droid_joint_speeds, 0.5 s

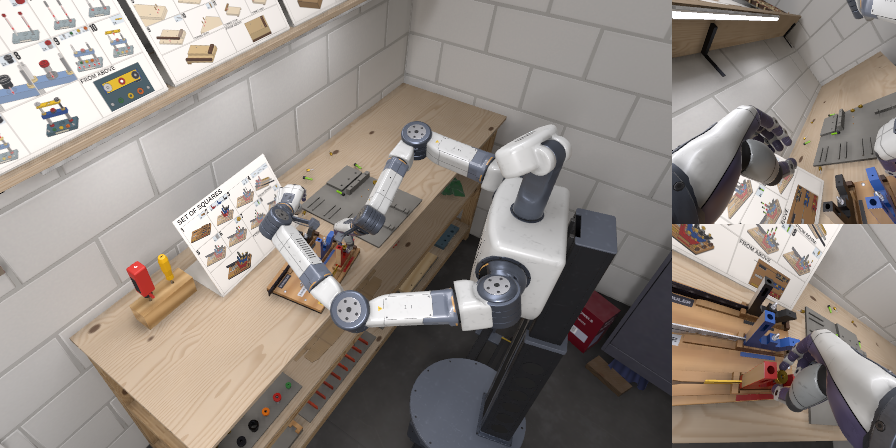R joints 94 17 -109 102 58 -90 121, 548 -46 92, 0 0 -100, 85 -52 0, 11, tips 13 28 124, 15 65 125, 7 44 69, -9 40 61, -21 40 55. L joints 75 20 -57 59 120 -58 -59, 684 -19 264, 10 -57 -82, -14 80 -58, 18, tips 15 -31 124, 21 -64 125, 4 -63 125, -12 -64 122, -27 -66 110. Torso joints 726. Base. Camera 172 970 1253, 26 -67 -70, -93 -36 -1

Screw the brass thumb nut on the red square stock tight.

[0.14, 0.47, -0.22, 0.12, 0.03, 1.46, -1.88, 0.86, 0.002, -0.003, 0.000, -0.001, 0.003, 0.000, 0.000, -0.001, 0.007, 0.000, 0.000, 0.006, -0.001, -0.001, 0.006, -0.01, 0.00, 0.00, 0.00, 0.00, 0.00, -0.01, 0.81, 0.000, 0.000, 0.000, 0.000, 0.000, 0.000, 0.000, 0.000, 0.000, 0.000, 0.000, 0.000, 0.000, 0.000, 0.000, 0.008, 0.000, 0.000, 0.000]
